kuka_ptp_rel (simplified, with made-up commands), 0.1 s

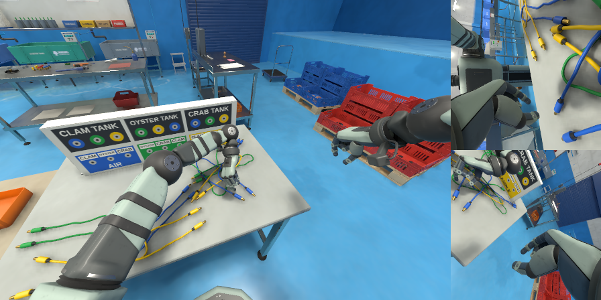R joints 161 52 51 110 67 -18 -63, 475 -274 1076, 8 -19 -98, 91 42 -1, 10, tips 13 23 105, 13 55 105, 5 37 63, -8 34 56. L joints 100 0 42 41 -37 -112 -146, 482 12 883, -23 -49 -84, 93 -37 -4, 10, tips 13 -23 104, 12 -56 105, 5 -36 62, -9 -34 55. Torso joints 628. Base. Head 7 41. Camera 138 13 1368, 74 9 -66, 12 -99 0

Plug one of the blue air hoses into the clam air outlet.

R: PTP_REL {A1 0.07, A2 -0.01, A3 0.05, A4 0.10, A5 0.05, A6 -0.01, A7 0.09}
R: GRIP(10.8)
L: PTP_REL {A1 0.13, A2 0.12, A3 -0.06, A4 0.31, A5 -0.18, A6 0.15, A7 0.12}
L: GRIP(10.1)
SET_base({forward 0.2, left 13.2, turn_left -1.00})
